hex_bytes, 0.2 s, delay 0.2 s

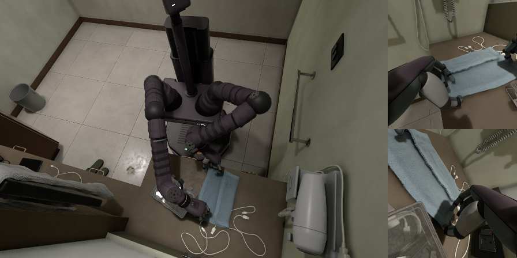R -102 1142 52, -1 94 -35, 99 -4 -14, 22, tips 15 15 139, 15 69 141, 7 35 79, -9 32 70, -22 32 63. L -33 1143 264, -12 87 -48, -95 5 31, 24, tips 15 -14 140, 15 -70 141, 7 -35 80, -9 -32 70, -22 -32 62. Camera 1176, -10 90 42, 99 11 0

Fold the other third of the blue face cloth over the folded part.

800800800800800800CEE8008008008008008008008008008008008008008008007FE7F9805800800800C95800800800800800800800800800800800800800800800
